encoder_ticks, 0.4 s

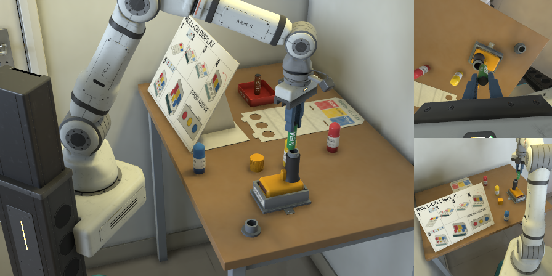R joints 70 20 89 0 71 -145, 245 -501 229, -1 1 -100, -97 25 1, 20. Torso joints 427. Base. Camera -998 -931 1024, 74 40 -54, 47 -88 -1
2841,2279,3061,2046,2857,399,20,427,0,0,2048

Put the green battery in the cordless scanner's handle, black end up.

2828,2290,3050,2049,2857,411,0,427,0,0,2048
